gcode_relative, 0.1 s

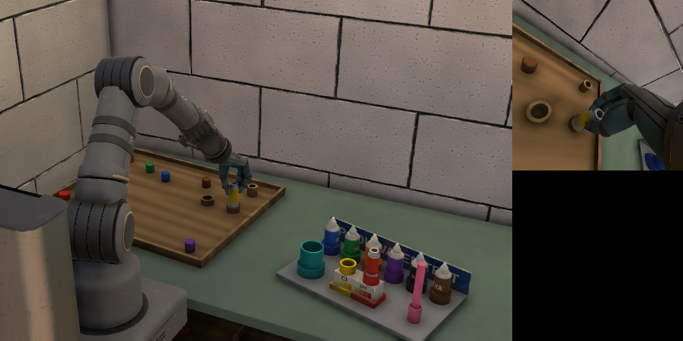R 588 8 928, 0 0 -100, 88 -48 0, 16, tips 13 25 105, 20 53 105, 6 53 105. Base. Camera -744 -634 1692, 82 36 -44, 41 -91 2

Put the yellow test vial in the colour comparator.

G91 G1 X-0.3 Y-0.1 Z7.5 A0.0 B0.0 C0.0 S0.6
